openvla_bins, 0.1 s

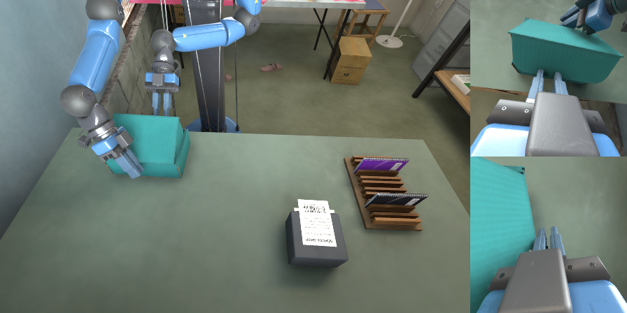R -281 42 657, 43 79 44, -6 51 -86, 12. L -237 -139 746, -5 100 5, -100 -5 3, 22. Base. Camera 1455, 1 -60 -80

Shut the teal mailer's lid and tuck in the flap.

128 128 128 128 128 128 35 128 134 126 128 128 128 59 128 128 128
